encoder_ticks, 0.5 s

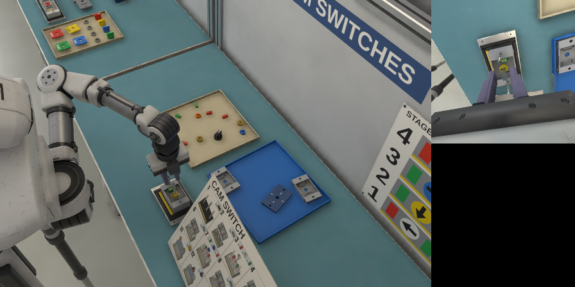R joints -88 106 72 140 -113 -89 27, 522 68 109, 0 0 -100, 99 16 0, 25. Torso joints 638. Base. Camera 402 -658 1153, 22 60 -77, 94 -34 0
1049,3252,2873,3642,758,1039,2350,25,638,0,0,2048

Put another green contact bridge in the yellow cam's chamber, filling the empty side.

991,3187,2860,3508,800,936,2724,30,638,0,0,2048
